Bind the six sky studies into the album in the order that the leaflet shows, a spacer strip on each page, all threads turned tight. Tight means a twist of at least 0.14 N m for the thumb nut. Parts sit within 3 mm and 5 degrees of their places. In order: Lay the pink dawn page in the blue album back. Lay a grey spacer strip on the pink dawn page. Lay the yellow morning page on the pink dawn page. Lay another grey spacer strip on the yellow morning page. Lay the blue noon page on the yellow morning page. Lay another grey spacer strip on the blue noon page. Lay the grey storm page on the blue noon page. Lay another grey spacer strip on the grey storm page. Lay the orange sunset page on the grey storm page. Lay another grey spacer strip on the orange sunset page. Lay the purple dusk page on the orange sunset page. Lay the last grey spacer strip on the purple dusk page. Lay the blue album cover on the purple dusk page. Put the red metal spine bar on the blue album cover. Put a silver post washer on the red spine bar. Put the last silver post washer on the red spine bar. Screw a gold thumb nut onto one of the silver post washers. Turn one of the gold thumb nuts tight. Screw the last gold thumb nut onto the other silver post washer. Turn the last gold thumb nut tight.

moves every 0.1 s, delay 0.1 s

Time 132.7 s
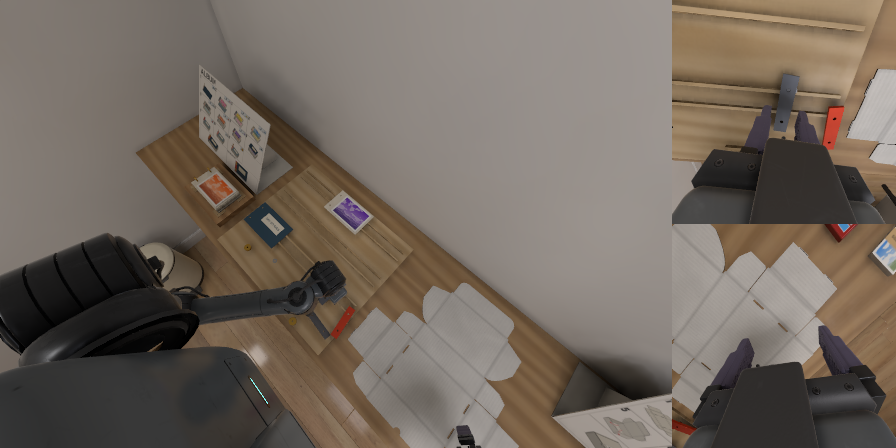C566 R577687184533594503515498401094e485635130 L496705282503600503563501423036e408648260 E547566

L500500500
hold
hold
L500509500
L501517500499499500500
L501517499
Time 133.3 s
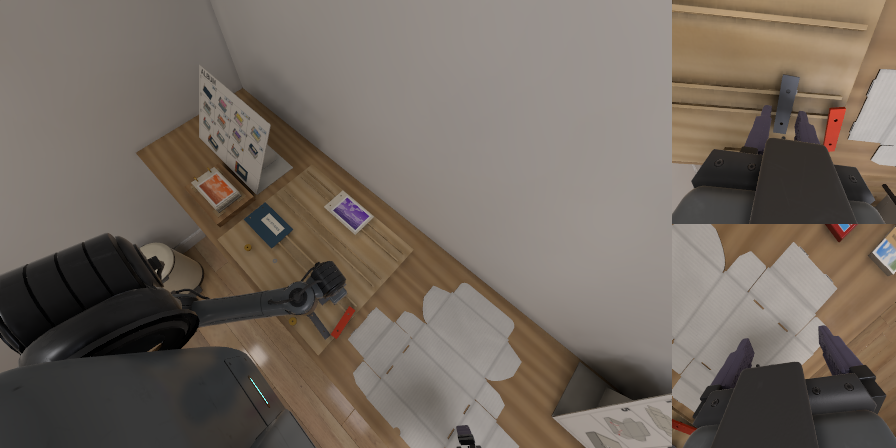C566 R577687185533594503514498401094e485635130 L496707282503600503563501423036e408648258 E547566

L500512499
L499508501
L500506501
hold
hold
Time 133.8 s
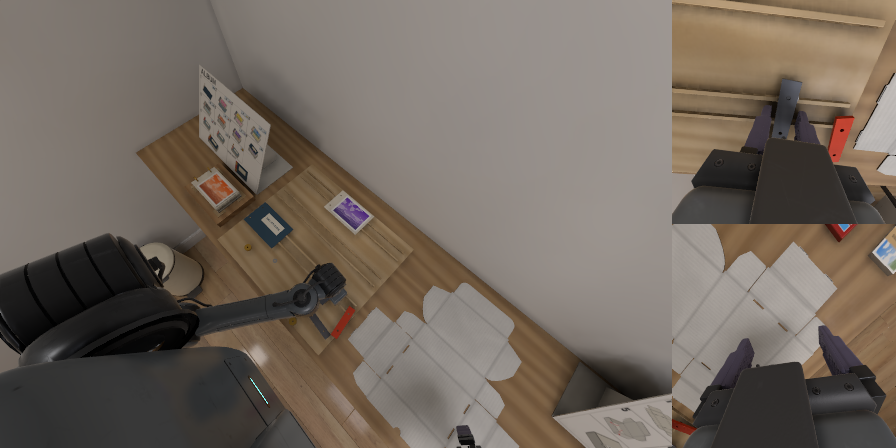C566 R577687184533594503514498401094e485635130 L496713282503600502564500423036e410649253 E547566

L500500500501500500478
hold
hold
hold
hold
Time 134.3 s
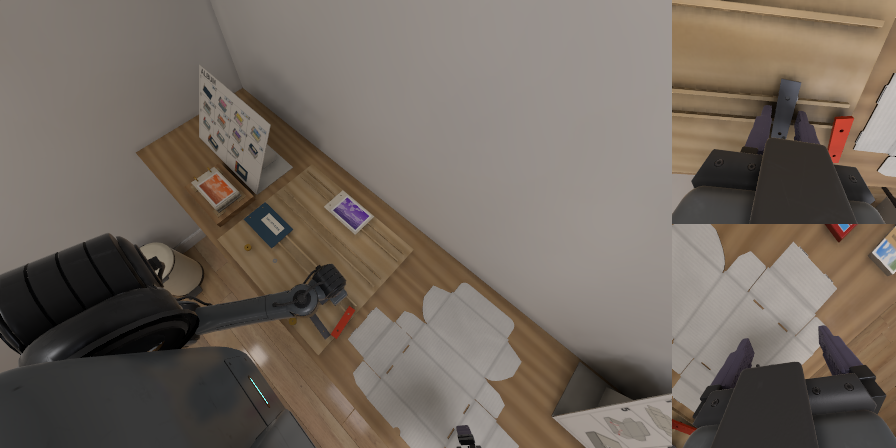C566 R577687184533594503514498401094e485635130 L496713282503600503564501423028e410649254 E547566

hold
hold
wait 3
L500491500
L498481501
L491475508
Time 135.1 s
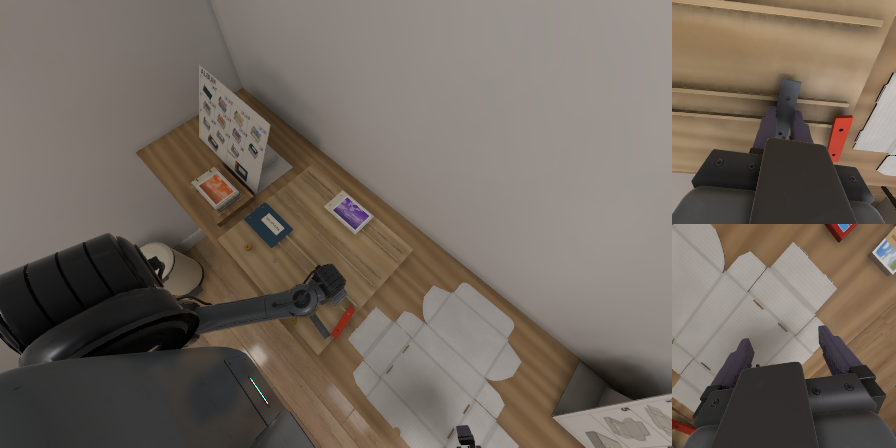C566 R577687184533594503515498401094e485635130 L496711282503600503564501423023e410648255 E547566

L483473515499500500500
L470480525
L460489534
L454494540500499501500
L452495542
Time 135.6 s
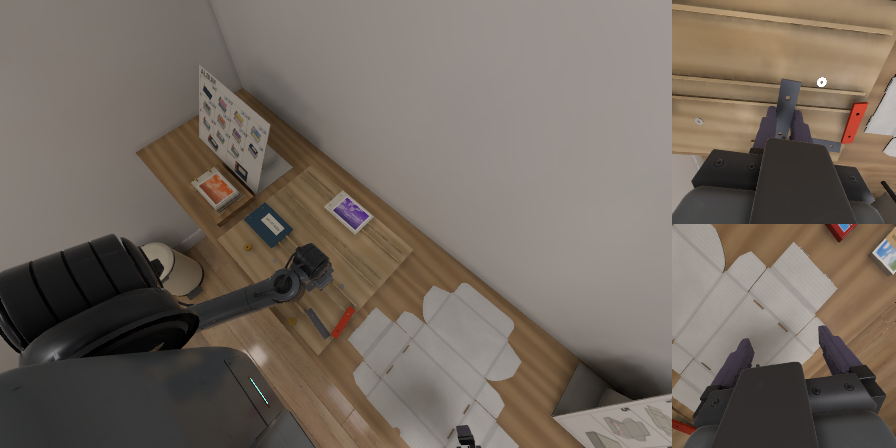C566 R577687184533594503515498401094e484635130 L486700291503600502564500423023e404646249 E547566

L451495543501498501500
L450495543
L451495543504499501500
L451495544506499501500
L451494543504498502500
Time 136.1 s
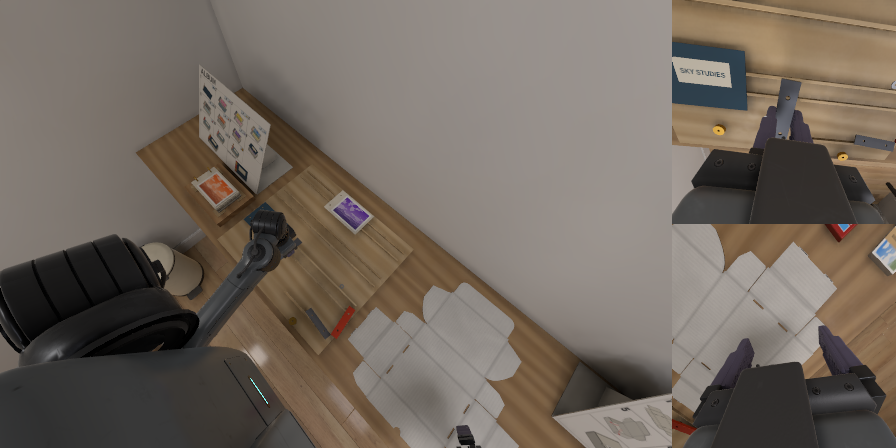C566 R577687184533594503515498401094e485635130 L457697316503600504566501425023e416646234 E547566

L451494543
L451494544499499502500
L452495542497499502500
L452494542496499501500
L451494542496498500500
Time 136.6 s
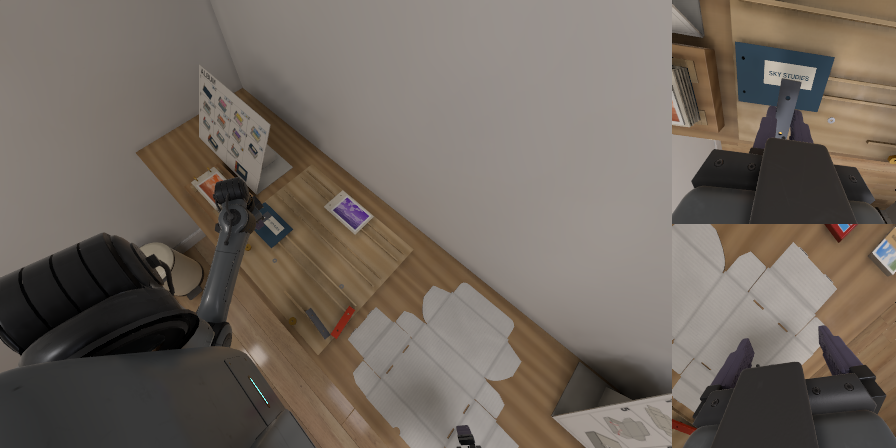C566 R577687184533594503515498401094e484635130 L430694339500600504568503426023e427651248 E547566

L452494542
L452494542
L452494542500499501500
L452495542
L452496543500499501500
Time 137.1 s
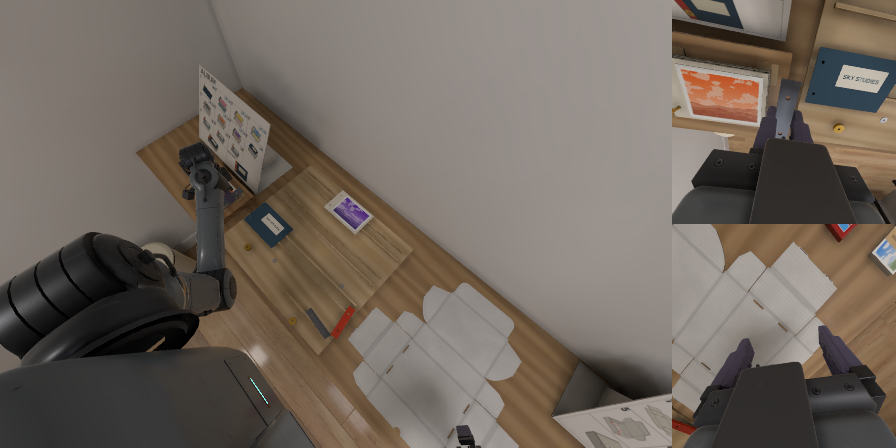C566 R577687184533594503515498401094e484635130 L403691362501600500569500428023e425650276 E547566

L452498544
L454499542501499501500
L459501539
L469506529
L479510520
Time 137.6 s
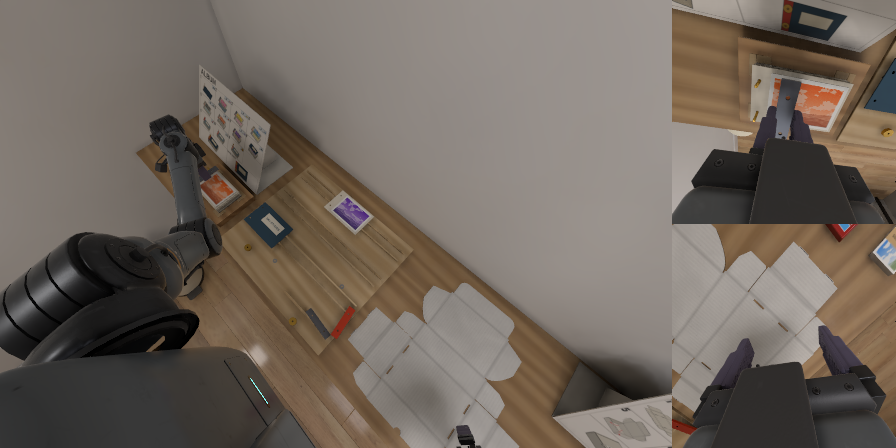C566 R577687184533594503515498401094e484635130 L378690385500600499570499429023e416638303 E547566

L490511510
L496509504
L499509501
L500507501
L500504501
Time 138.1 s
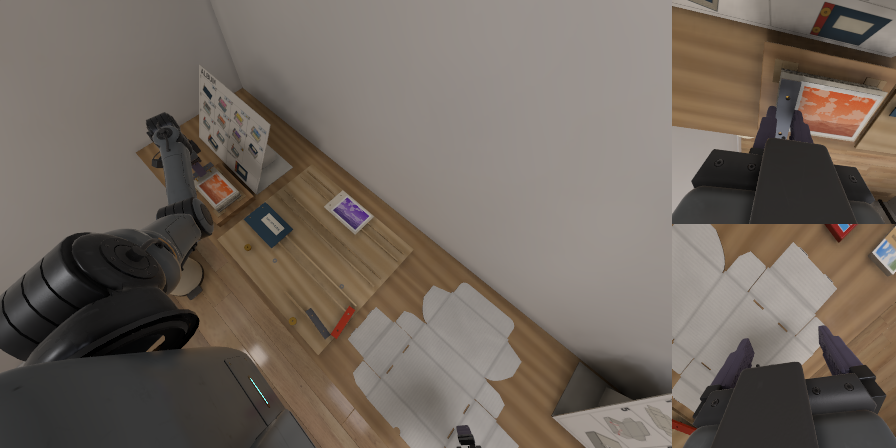C566 R577687184533594503514498401094e485635130 L372695390500600500570500429023e412632310 E547566

hold
hold
hold
hold
L500508499
L500514499
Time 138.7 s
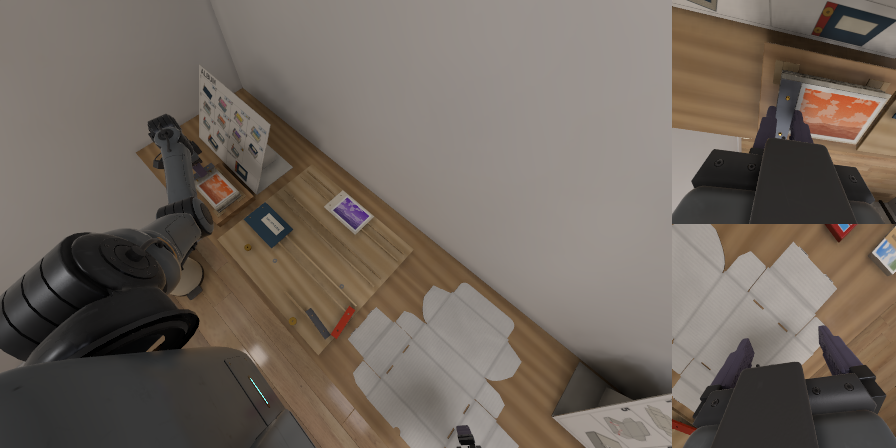C566 R577687184533594503514498401094e485635130 L372696391500600500570500429023e412632310 E547566

L500513500
L500509500500500500510
L500504500500500500507
hold
hold
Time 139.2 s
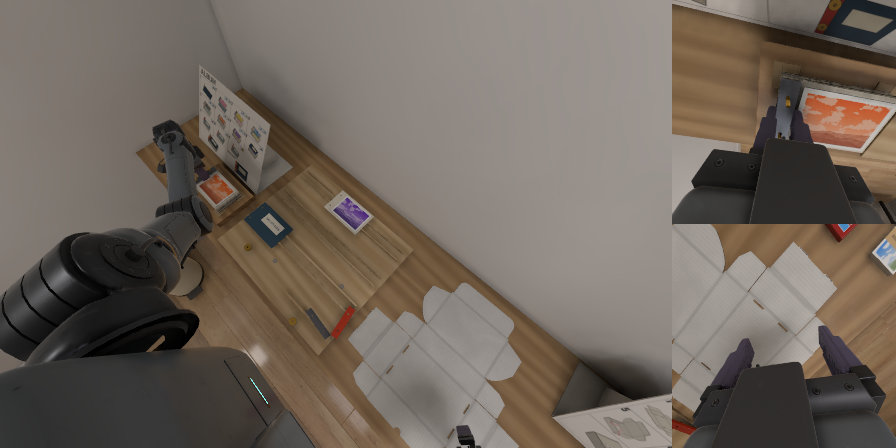C566 R577687184533594503515498401094e485635130 L372701390500600500570500429023e412631311 E547566

hold
hold
hold
hold
L501487500500500500540
L503474499500500500540
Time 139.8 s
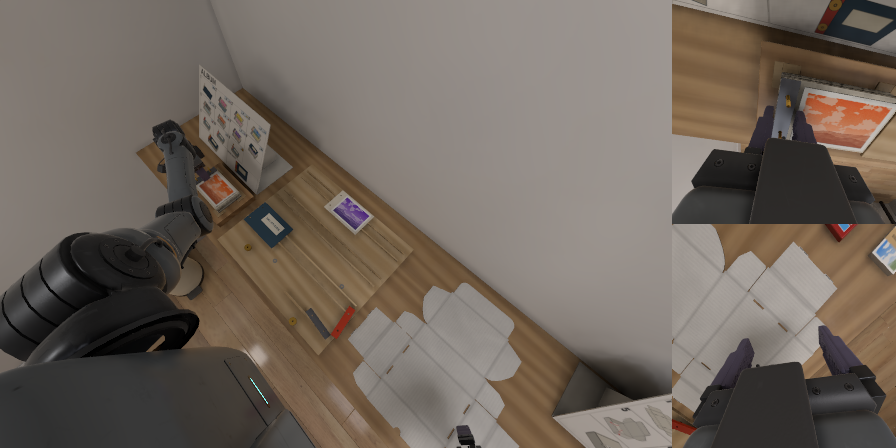C566 R577687184533594503515498401094e485635130 L372701390500600500570500429030e412631311 E547566

L512472493500503500540
L524480485500507500540
L539491477499511500540
L549498471499515499540
L552502467500517499536
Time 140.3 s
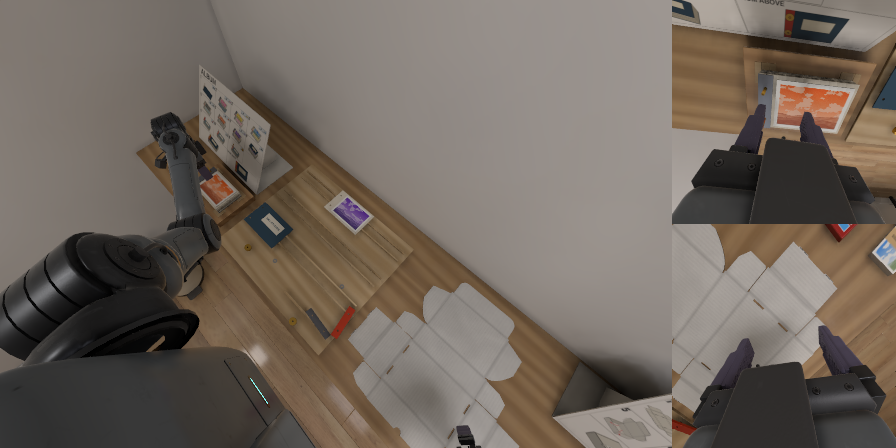C566 R577687184533594503514498401094e485635130 L380690386499600501565501424051e417639301 E547566

L552504464500517500500e519521457
L552506461499518500500
L551507461499520499500
L550508461499520499500
L550508462499520500500
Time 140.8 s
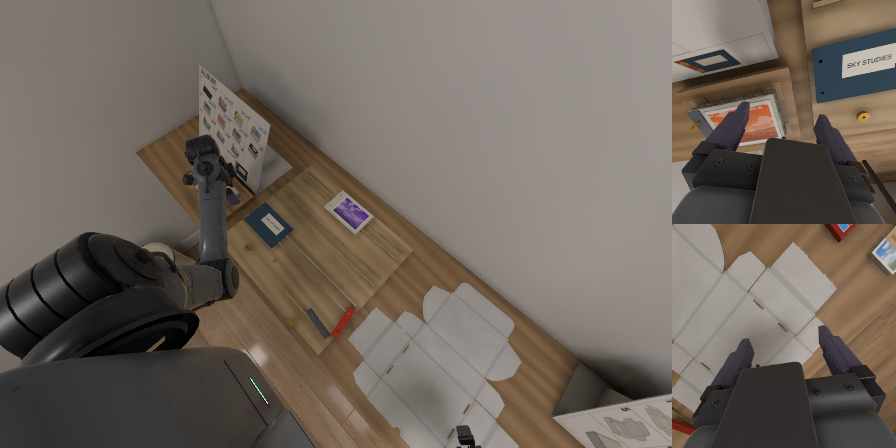C566 R577687184533594503514498401094e485635130 L410692365500600501534501406094e428650277 E547566

L552508465499521500500
L555508472500521499500
L559507486500521499500
L562507500500521500500
L562507507499521500500
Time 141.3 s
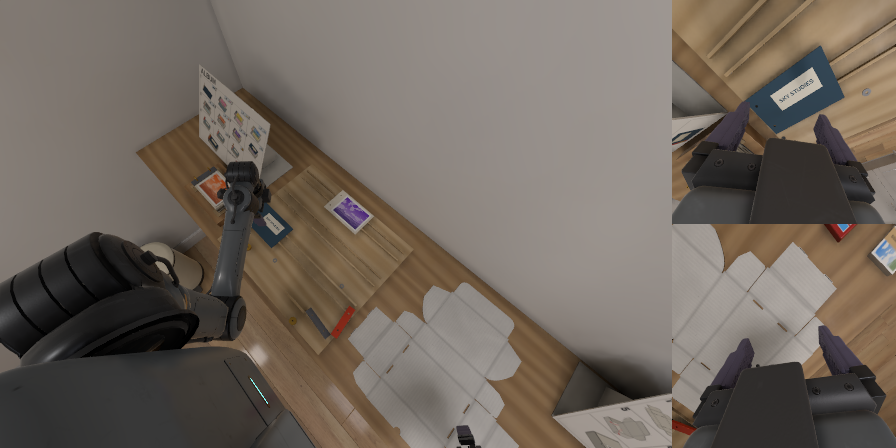C566 R577687184533594503514498401094e485635130 L440696349500600500495500400094e433652259 E547566

L562507508499520499500
L563507508500520499500
L563507508500519499500
L562507508500518499500
L561507508500518500500
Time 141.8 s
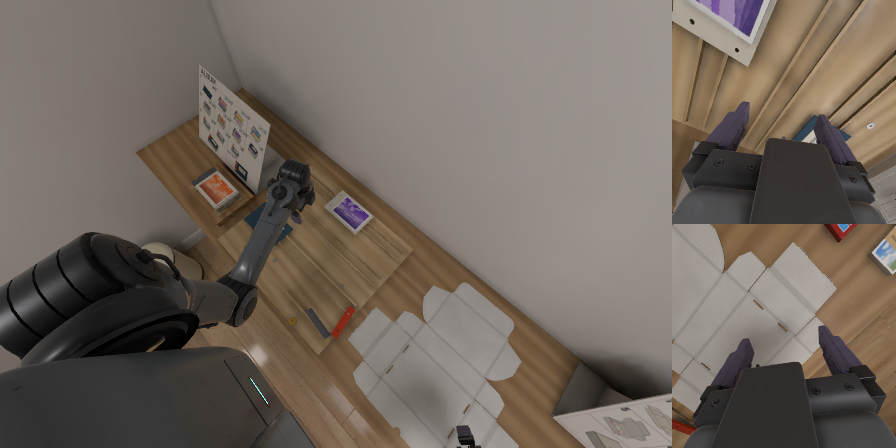C566 R577687184533594503514498401094e485635130 L474700352499600500457499410094e439652269 E547566

L560507508500517500500
L557506507500514499500
L546504506501511499500
L534503504501508499500
L520503503500504499500
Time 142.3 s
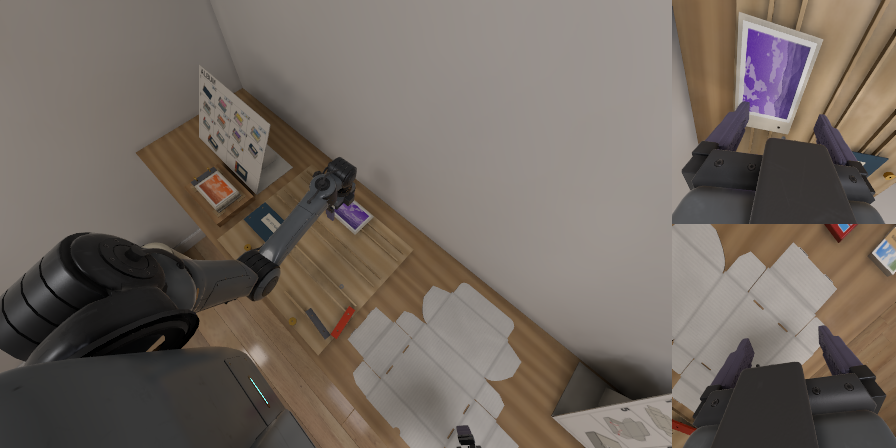C566 R578687187533594503515498401094e486635132 L504703358499600500435499424094e452647285 E547566

L512502502500502500500
L506501501500501500500
hold
hold
hold
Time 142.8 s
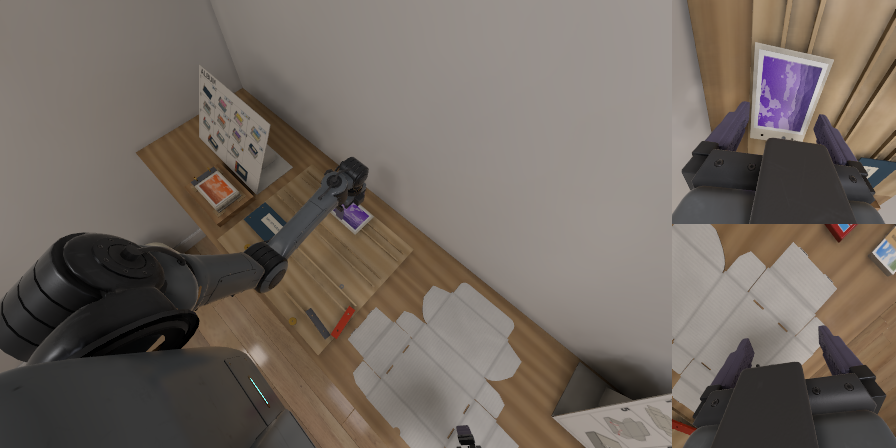C566 R577687184533594503515498401094e485635130 L512704356500600500430500429094e456645286 E547566

hold
L501507500498500502500
L502514500496500504500
L501514500497500503500
L500510500
L500508499499501500500
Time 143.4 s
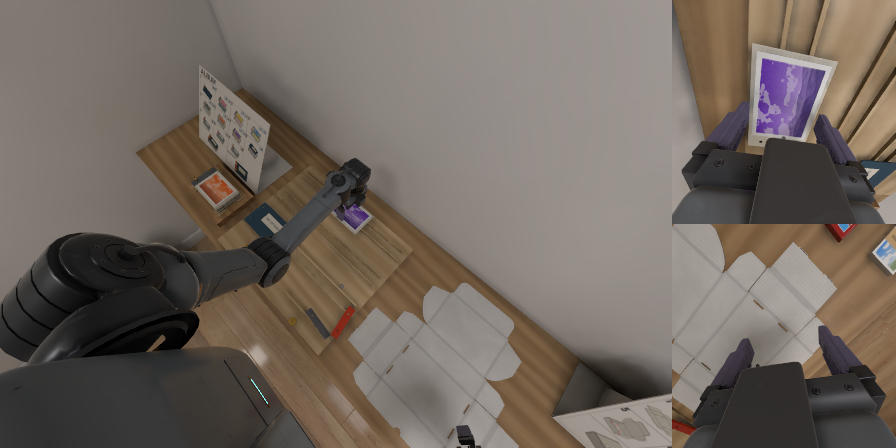C566 R577687184533594503514498401094e485635130 L512708357496600496430495429094e458644289 E547566

L500505499
L500502499500500500500
L499501499
L498501499502500499500
L498502499503500498500
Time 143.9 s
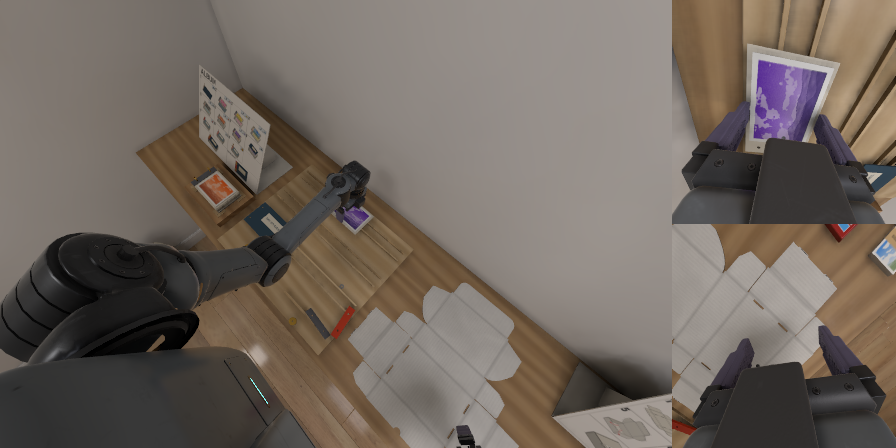C566 R577687184533594503515498401094e485635130 L512711356496600495429494429094e458644289 E547566

L499503498503500497500
L500502499502500497500
hold
hold
L500500500500500500488
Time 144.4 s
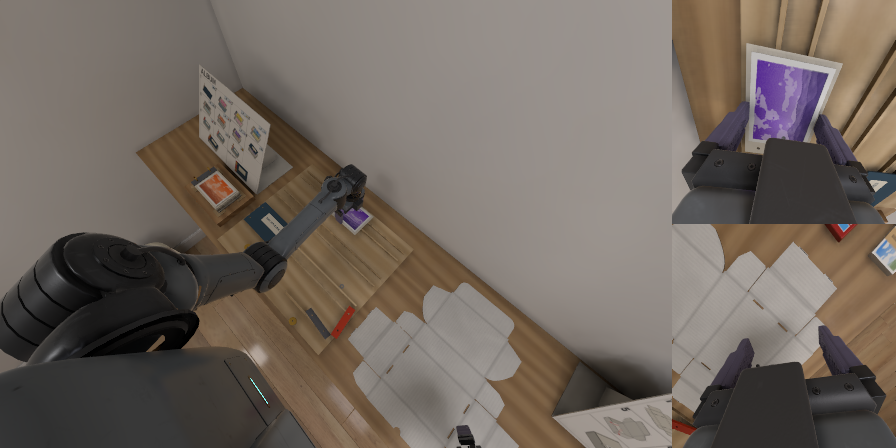C566 R577687184533594503514498401094e485635130 L512712356500600500429500429094e455645286 E547566

hold
hold
hold
hold
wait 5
L500493500
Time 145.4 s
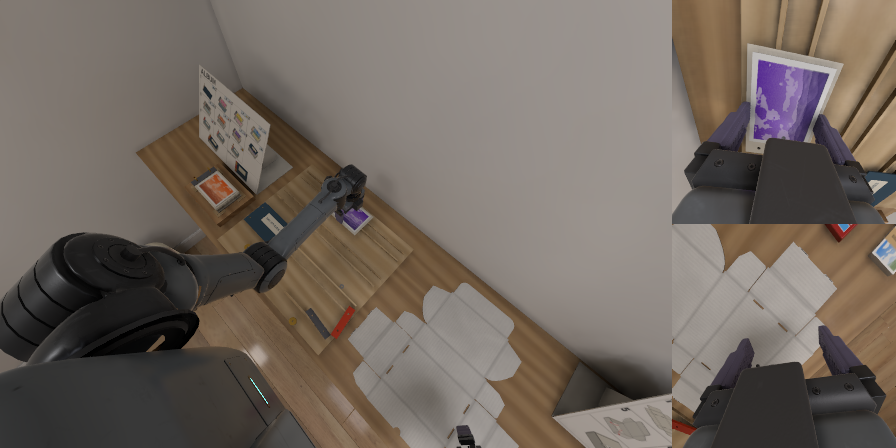C566 R577687184533594503515498401094e485635130 L512712356500600500429500429091e455645286 E547566

L498484500
L491475499
L480472496
L463480492
L449489490
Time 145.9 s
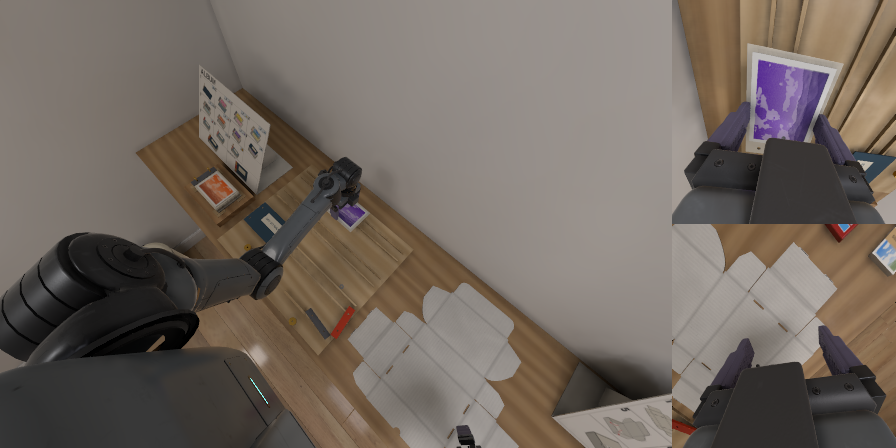C566 R578687187533594503515498401094e486635132 L508703357500600500429500429091e453647285 E547566

L441493488
L439492488e476508469
L439492492e480505473
L439493498e487502480
L439493507
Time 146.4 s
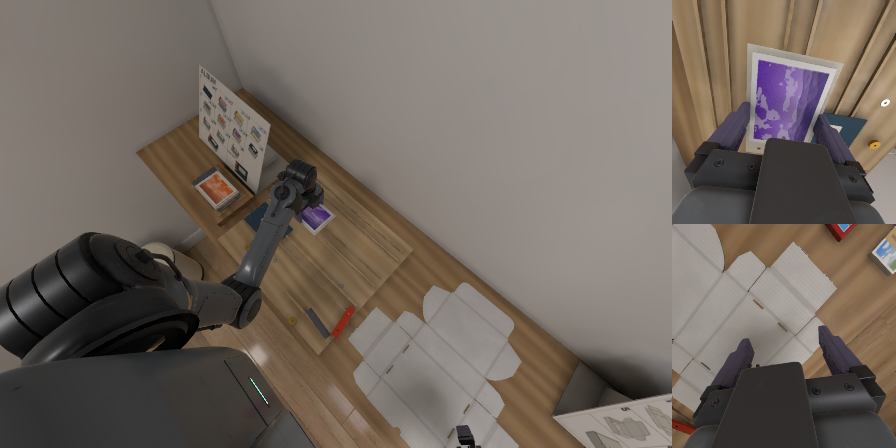C566 R577687184533594503515498401094e485635130 L476697350500600500429500429091e441652267 E547566

L440492513
L440492517
L440492518
L441492517
L441492517
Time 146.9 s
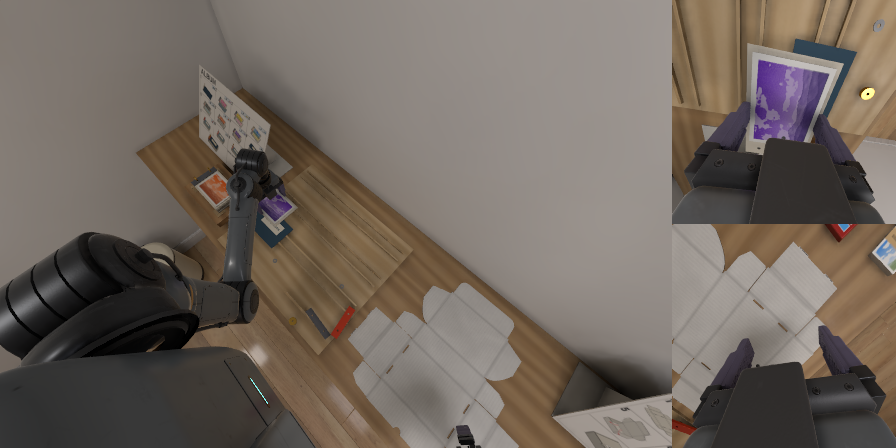C566 R577687184533594503515498401094e485635130 L440693357500600499429500429091e440652267 E547566

L440492518
L440493519
L442495521
L443498523
L445499524
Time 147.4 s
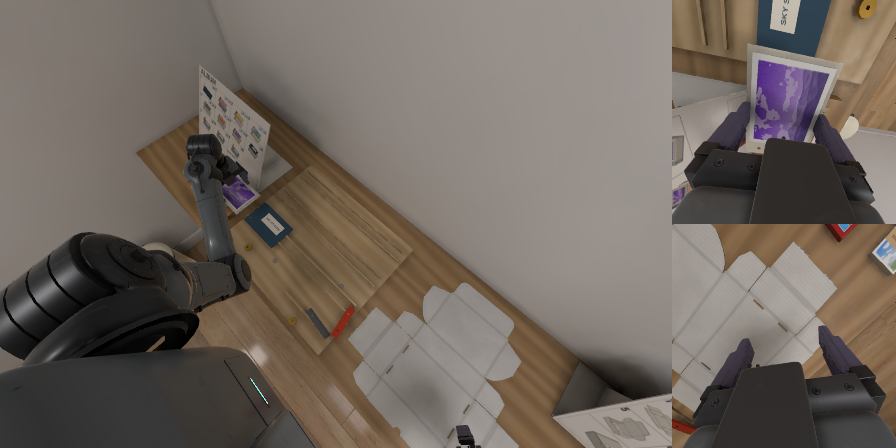C566 R577687184533594503515498401094e485635130 L407690368500600499429500429091e434649281 E547566

L449500523
L461505518
L474510512
L487511506
L495509502
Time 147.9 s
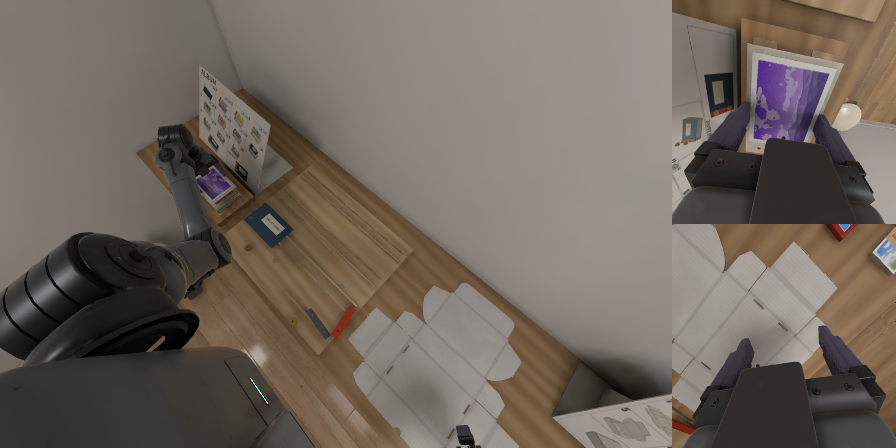C566 R577687185533594503515498401094e485635130 L386692377500600499429500429091e421643295 E547566

L499508501
L500506500
L500504500
hold
hold
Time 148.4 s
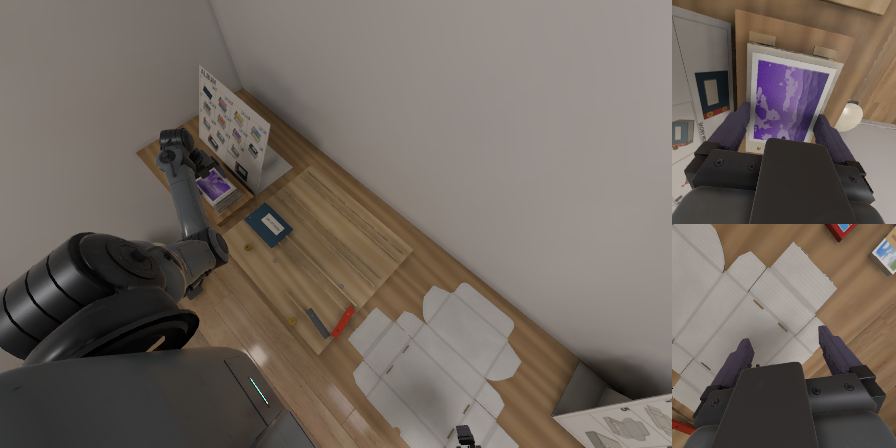C566 R577687184533594503514498401094e485635130 L385696378500600500429500429091e420643295 E547566

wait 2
L500506500
L500513500
L500512500
L500508500500500500510
hold
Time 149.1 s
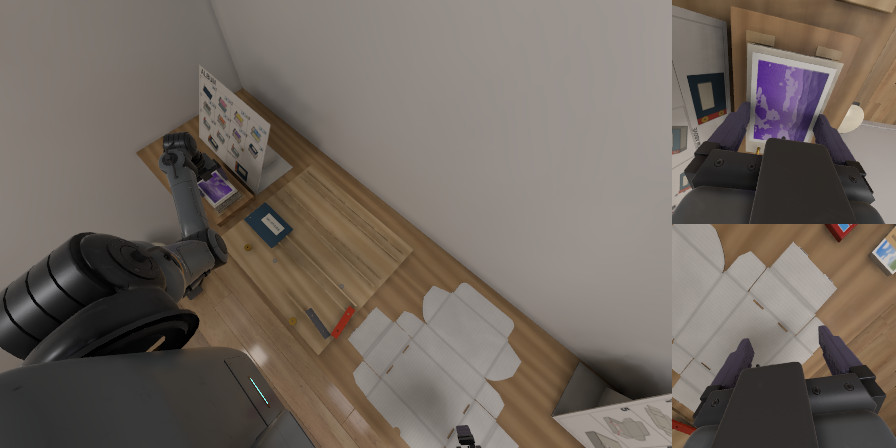C566 R577687184533594503515498401094e485635130 L385700378500600500429500429091e419643295 E547566

hold
hold
hold
hold
hold
L500494500
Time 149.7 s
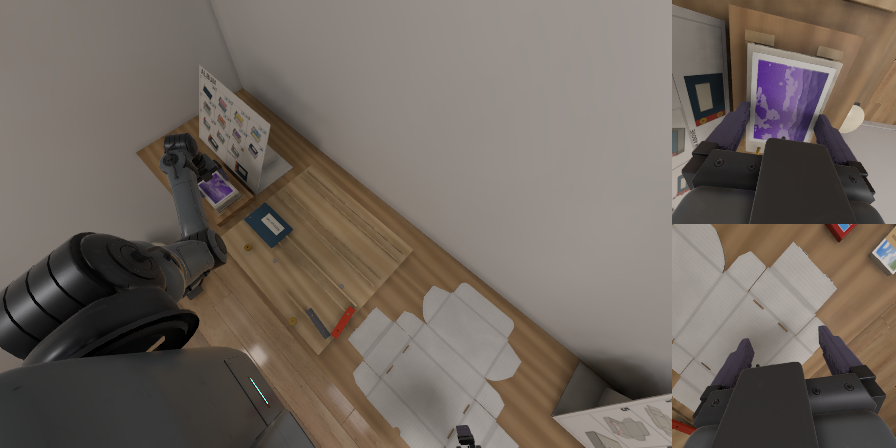C566 R577687184533594503514498401094e485635130 L385701378500600499429500429094e419643295 E547566

L500487500
L500481500
L500479501500500500460
L501484501501495502460
L502489502502490504460
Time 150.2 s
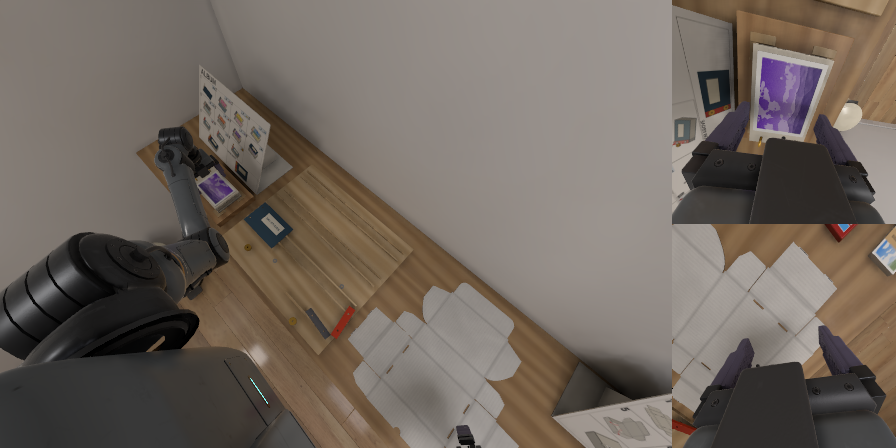C566 R577687184533594503514498401094e485635130 L385694378500600500429500429094e420643295 E547566

L503492502502488505500
L504491502502487505460
L505490502503485505466
L507491502504483505500
L510492501506482505500
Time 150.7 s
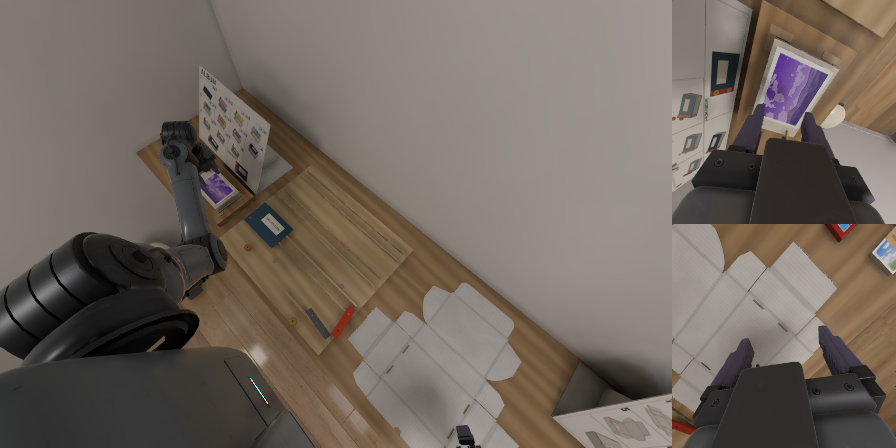C566 R577687184533594503514498401094e485635130 L387687379490599503448498415052e419644292 E547566

L513491500507482505500
L517492498507481505500
L519494496508480504500
L523495495509480503500
L526496493510480502500
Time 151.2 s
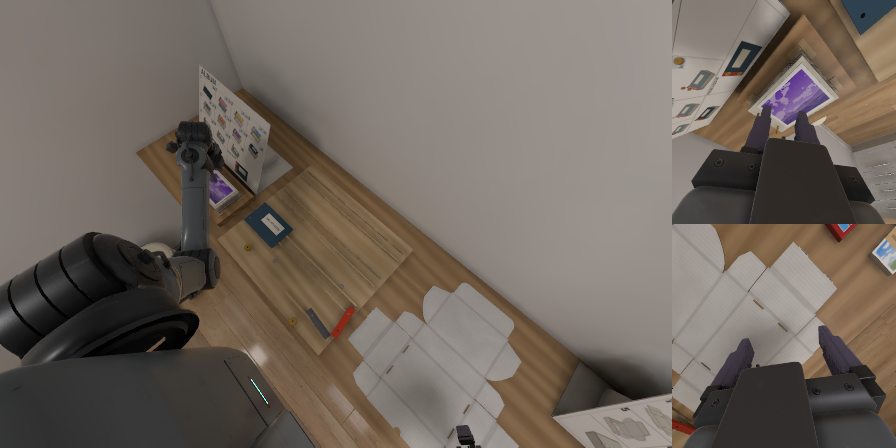C566 R577687184533594503514498401094e485635130 L395683378479597511482507402036e416646284 E547566

L529498490511480500500e485501483
L532501489512480499500e484499484
L538502491514481497500
L543502493517481494500
L545505486515481492500
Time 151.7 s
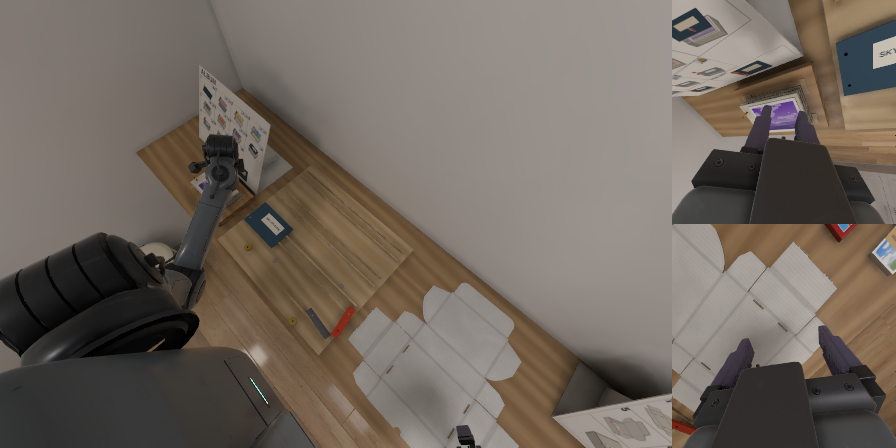C566 R577687184533594503514498401094e485635130 L412682373473593523520529406036e408646274 E547566

L544509477511480492500
L544511469509479491500
L545511465508479490500
L545507462507480488500
L545503459506480488500
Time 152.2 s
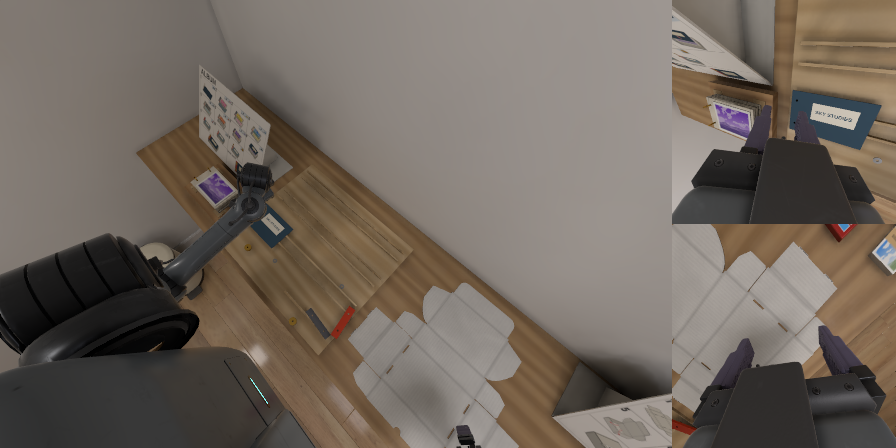C566 R577687184533594503514498401094e485635130 L437687359476591534558542430036e397642271 E547566

L542502453503479489500
L537502449501478489500
L536502448500478488500
L537503449500478488500
L536503450500479488500
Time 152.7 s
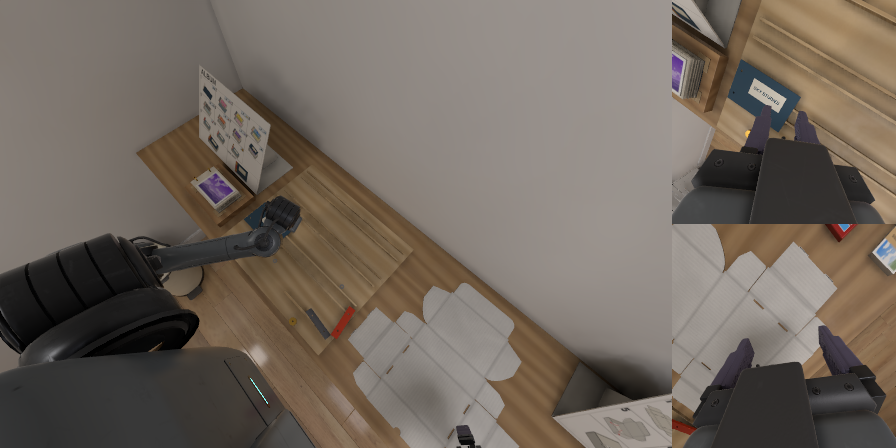C566 R577687184533594503514498401094e485635130 L459688333482593532588529463036e389634286 E547566

L534503450499479488500
L530503448498479488500e515503514
L527503448497480489500
L523503450496480490500
L521503450495480491500
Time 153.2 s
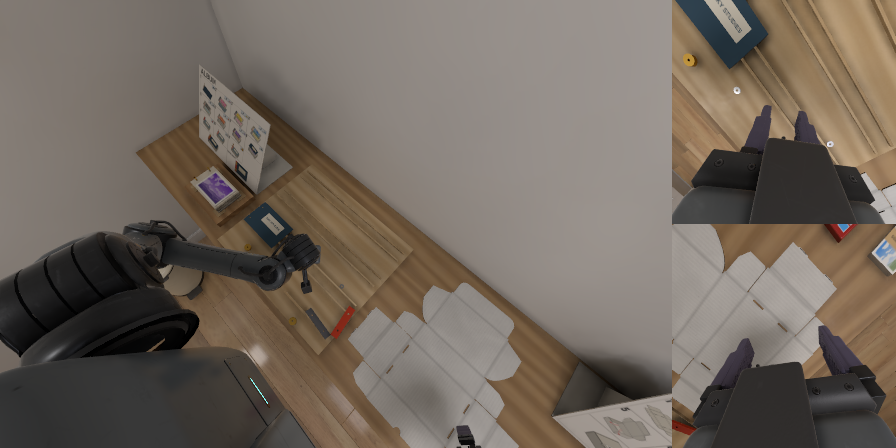C566 R577687184533594503514498401094e485635130 L475690304491596525600509501036e395633296 E547566

L518505452494481493500
L514508454493481494500
L510511457493482494500
L508514459494483495500
L506516462494484497500
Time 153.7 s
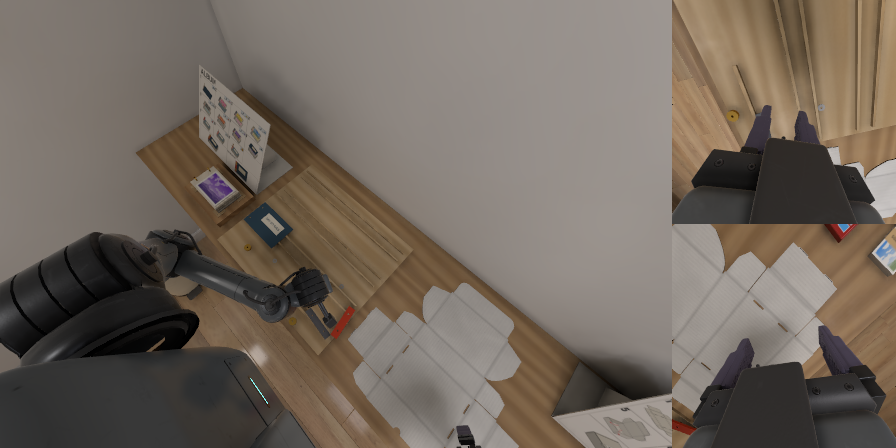C566 R577687184533594503514498401094e485635130 L483694278497599512593498537036e402639292 E547566

L504517466494485497500
L502519469494487498500
L500519474495489499500
L500512484497494499500
L500504495499498500500
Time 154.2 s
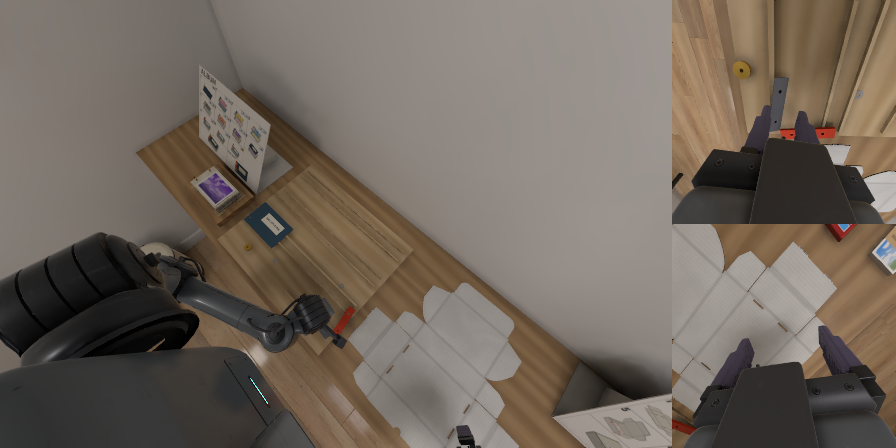C566 R577687184533594503514498401094e485635130 L485703261499600502580499559036e403644277 E547566

hold
hold
hold
L500500500
hold
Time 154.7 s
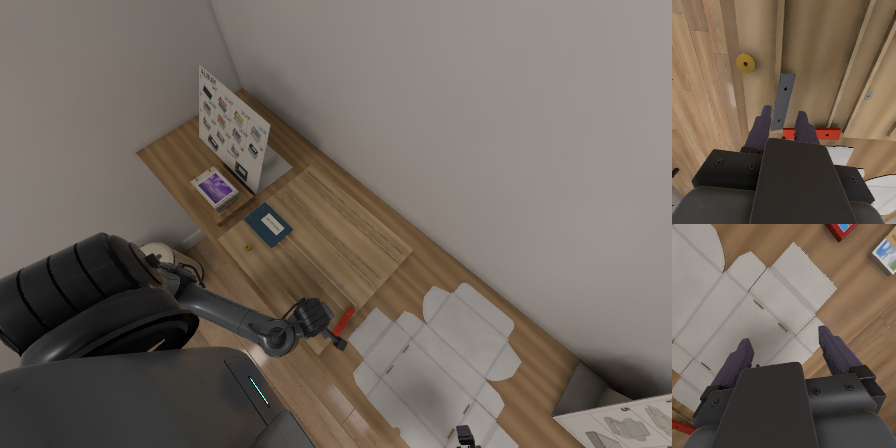C566 R577687184533594503514498401094e485635130 L485705258500600500578500563036e403645275 E547566

hold
L500509500
L500517500500501499500
L500516499
L500512500
L500509502
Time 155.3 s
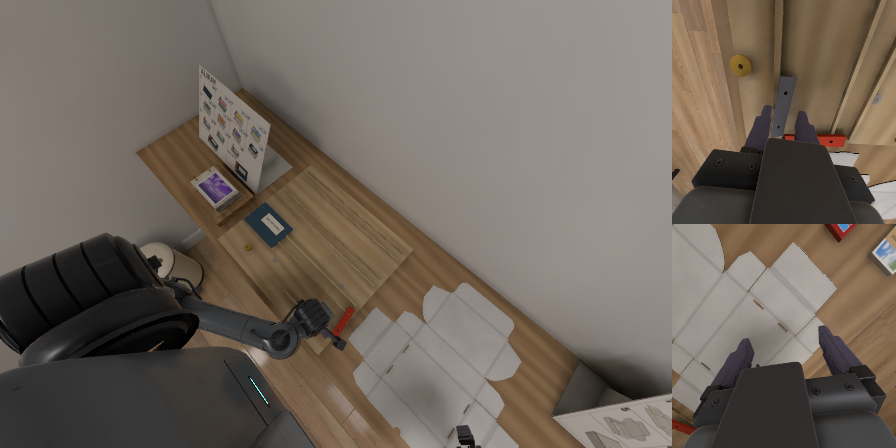C566 R577687184533594503514498401094e485635130 L485711258500600500579500562036e402645265 E547566

L500506501
L501503503
L504502507
L506502509
L506500510
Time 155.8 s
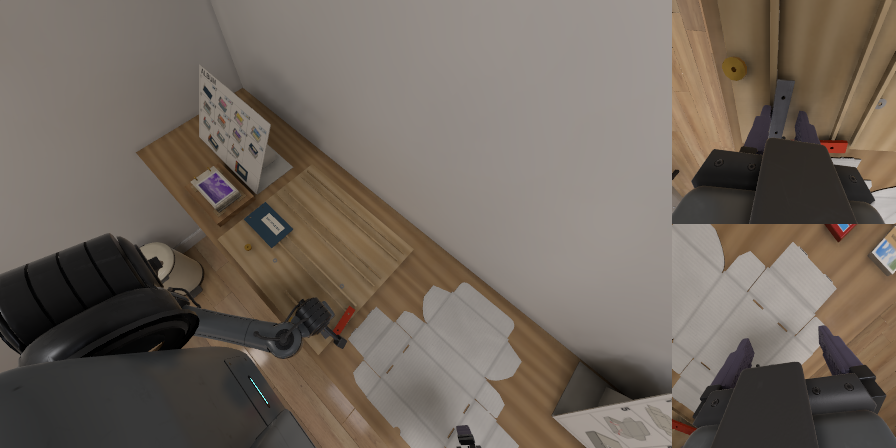C566 R577687184533594503514498401094e485635130 L486713259500600500579500562036e402646260 E547566

L504490506
L502480501
L500480501
L499487501
L500494499
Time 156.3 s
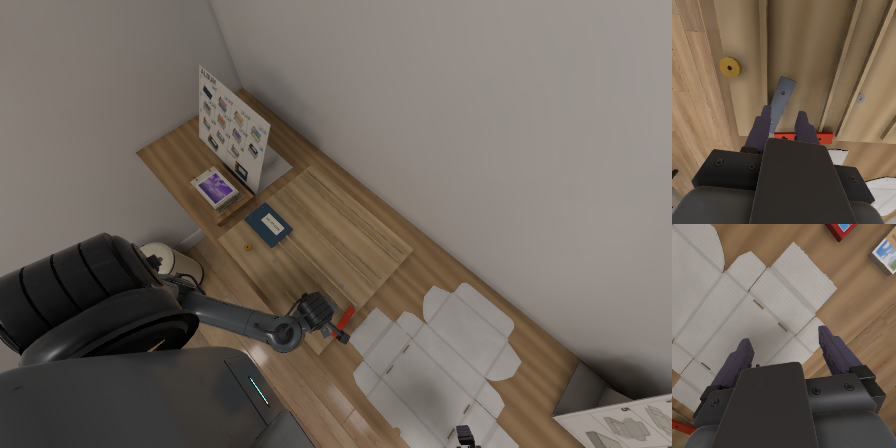C566 R577687184533594503515498401094e485635130 L487708262501600500579499562036e403646270 E547566

hold
L500500500
hold
hold
hold
L503507488500507500500
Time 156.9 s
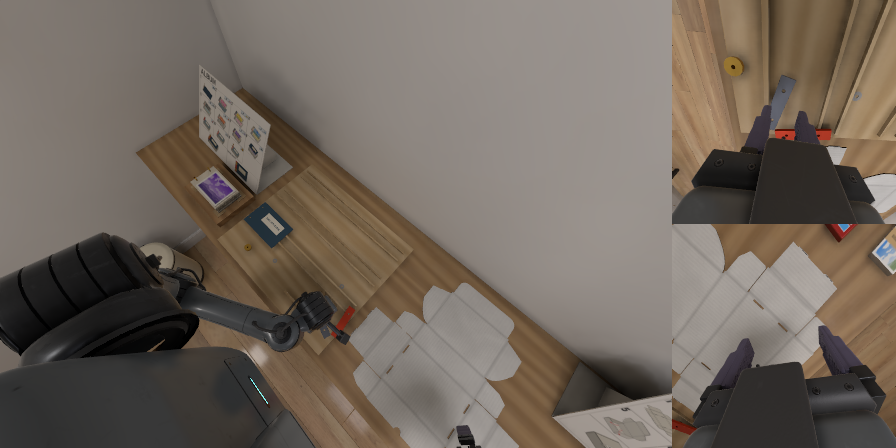C566 R577687184533594503514498401094e485635130 L487705262501600500579499562036e403645272 E547566

L505514477500513500500
L504518479500512500500
L502519490500509500500
L500515496500505500500
L499509498
